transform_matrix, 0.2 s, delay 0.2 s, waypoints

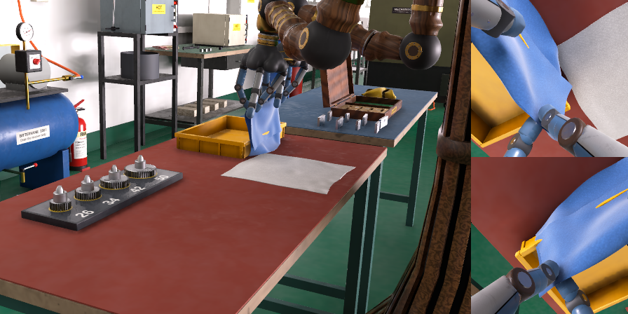R 509 -325 142, 9 3 -100, 97 22 9, 0, tips 0 2 178, 116 0 177, 0 22 176, -116 0 177. L 506 -115 144, 10 3 -99, -97 -22 -10, 0, tips 0 -4 177, 115 0 177, 1 -23 177, -123 0 175. Base. Camera -105 1399 424, 39 -88 -26, -91 -42 4
right matrix: -0.224 0.971 0.088 0.509 0.974 0.223 0.027 -0.325 0.006 0.091 -0.996 0.142; gripper: 0.000; thumb: 0.000 0.002 0.178; index: 0.116 0.000 0.177; middle: 0.000 0.022 0.176; ring: -0.116 0.000 0.177
left matrix: 0.224 -0.970 0.096 0.506 -0.975 -0.222 0.031 -0.115 -0.008 -0.101 -0.995 0.144; gripper: 0.000; thumb: 0.000 -0.004 0.177; index: 0.115 0.000 0.177; middle: 0.001 -0.023 0.177; ring: -0.123 0.000 0.175
base: 0.000 0.000 0.000

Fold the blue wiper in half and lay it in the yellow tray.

right matrix: -0.222 0.970 0.095 0.573 0.975 0.221 0.024 -0.325 0.003 0.098 -0.995 0.111; thumb: 0.000 0.006 0.175; index: 0.115 0.000 0.177; middle: 0.000 0.016 0.173
left matrix: 0.219 -0.971 0.098 0.570 -0.976 -0.217 0.024 -0.114 -0.002 -0.101 -0.995 0.111; thumb: 0.000 -0.008 0.175; index: 0.116 0.000 0.177; middle: 0.000 -0.016 0.174; ring: -0.129 0.000 0.171
